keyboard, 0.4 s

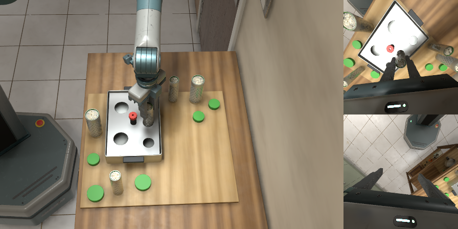R -618 931 357, 0 100 0, 73 0 68, 128. L -35 1114 716, 1 100 0, 60 0 80, 35. Base. Camera 1252, 3 85 53, 100 -4 0

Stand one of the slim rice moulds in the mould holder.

L> f14 x35
